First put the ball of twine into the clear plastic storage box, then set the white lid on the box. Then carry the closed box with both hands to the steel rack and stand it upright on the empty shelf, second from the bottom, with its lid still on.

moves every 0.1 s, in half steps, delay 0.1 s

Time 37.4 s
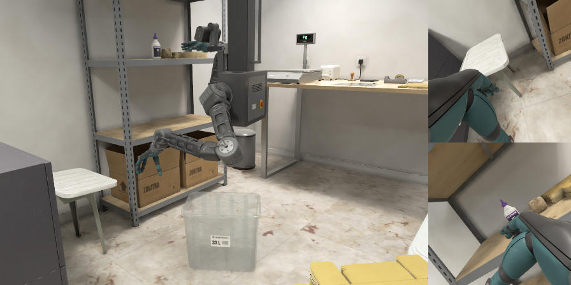C514 R452483811412519456452476585096t515488623i521606624m504606625r487607622e499571812 L413636648499600500589500455096t515512623i521394624m504394625r487393622e512595585

B543489518
B534491515
B526493511
B517495507
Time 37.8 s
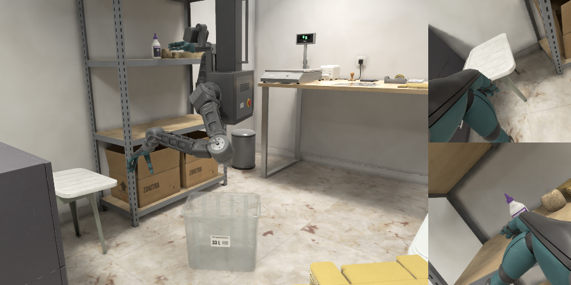C514 R432483819415519452448476582096t515488623i521606624m504606625r487607622e478571823 L402636655499600500591500459096t515512623i521394624m504394625r487393622e503595597

B508497503
hold
hold
hold
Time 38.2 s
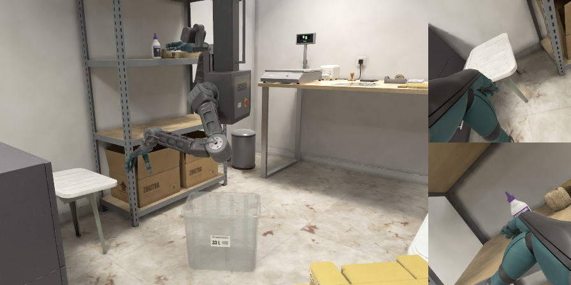C514 R430483821415520451447476582096t515488623i521606624m504606625r487607622e473571826 L401636656500600500592500460096t515512623i521394624m504394625r487393622e501595600

hold
hold
hold
hold
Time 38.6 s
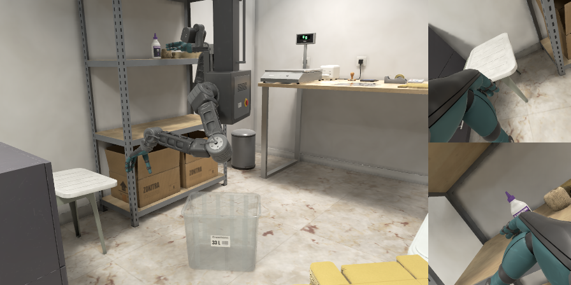C514 R430483821415520451448476582096t515488623i521606624m504606625r487607622e473571826 L401636655500600500592500460096t515512623i521394624m504394625r487393622e501595600

hold
hold
R501498516504502497500
R501496536508504493500
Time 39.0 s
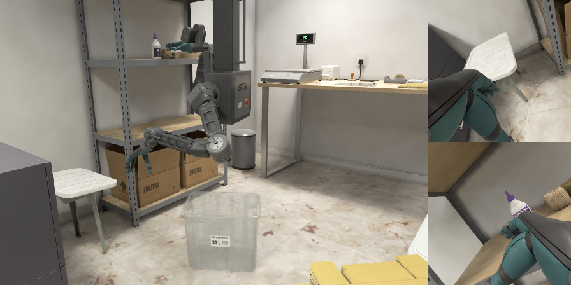C514 R430483821415520451448476582096t515488623i521606624m504606625r487607622e473571826 L401636655500600500592500460096t515512623i521394624m504394625r487393622e501595600

R501494558512506488500
R502494574515508483500
R505494587518510480500
R504492593521512479500
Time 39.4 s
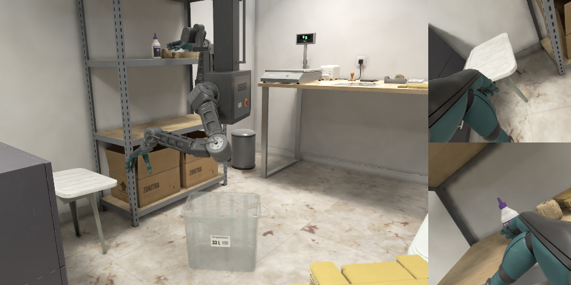C514 R430483835416533458449473582096t515488623i521606624m504606625r487607622e477566832 L401636655500600500592500460096t515512623i521394624m504394625r487393622e501595600

R503488590521514479500
R505484587521514479500
R506482580521512479500
R506482576521512479500
